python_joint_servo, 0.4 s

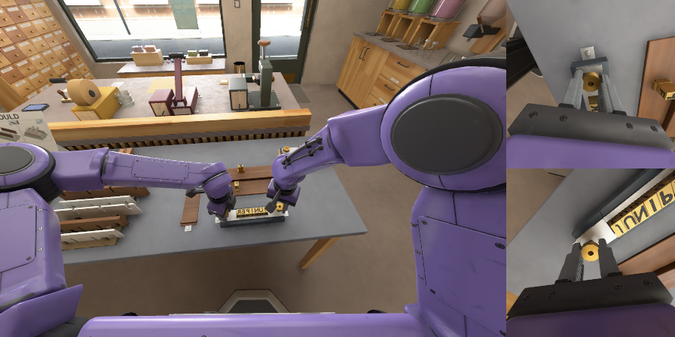R joints 149 -13 18 115 12 -36 53, 426 -100 905, 0 0 -100, 39 92 0, 27. L joints 111 35 59 118 75 78 130, 408 99 892, 0 0 -100, 97 -26 0, 27. Torso joints 745. Base. Camera 128 -1 1458, 66 -1 -75, -1 -100 0
right.servo_j([2.594, -0.232, 0.322, 2.006, 0.206, -0.633, 0.922])
right.gripper.move(0.027)
left.servo_j([1.929, 0.615, 1.029, 2.065, 1.304, 1.354, 2.274])
left.gripper.move(0.027)
torso.move(0.745)
base.move(0.000, 0.000, 0.000)

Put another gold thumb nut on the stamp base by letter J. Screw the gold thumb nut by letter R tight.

right.servo_j([2.573, -0.236, 0.325, 1.994, 0.178, -0.626, 0.982])
right.gripper.move(0.000)
left.servo_j([1.929, 0.616, 1.027, 2.064, 1.304, 1.355, 2.272])
left.gripper.move(0.021)
base.move(0.000, 0.000, 0.001)
